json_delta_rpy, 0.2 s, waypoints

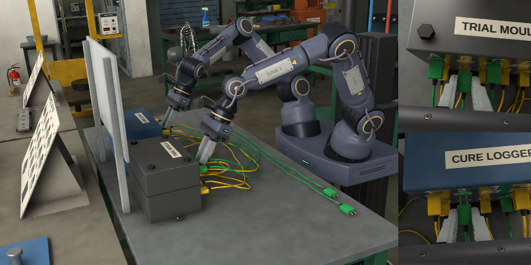R 647 -130 974, 50 0 -87, 1 -100 0, 21. L 648 210 974, 50 0 -87, -1 -100 0, 21. Camera 1033 1238 1456, -33 -88 -35, -93 37 -6

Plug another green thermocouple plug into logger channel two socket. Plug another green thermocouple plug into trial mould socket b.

{"right": {"position": {"x": 8.0, "y": 0.0, "z": -0.8}, "grip": 0.00}, "left": {"position": {"x": 7.0, "y": 0.0, "z": 0.1}, "rotation": {"roll": 0.0, "pitch": 0.0, "yaw": 0.6}, "grip": 0.00}}
